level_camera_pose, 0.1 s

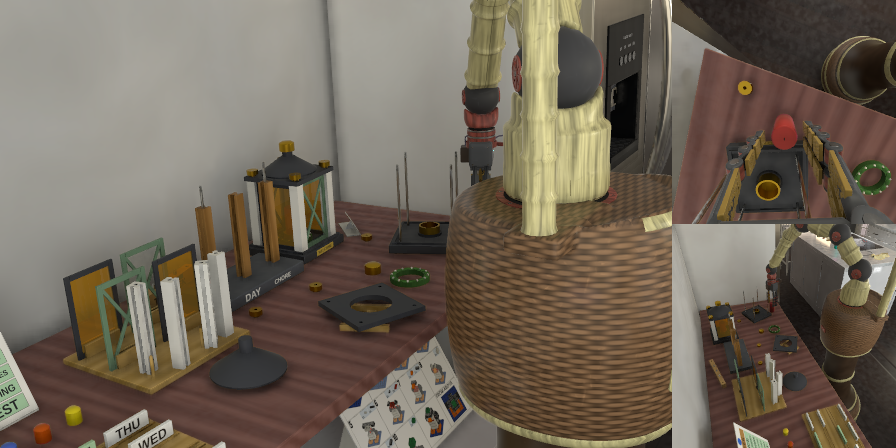R 302 610 1867, 0 100 0, -22 0 -98, 61. Base. Camera 697, -2 31 95, 100 7 0
R575652717500600500478500402061 B500500500

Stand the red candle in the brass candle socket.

R575657717500600500478500402061
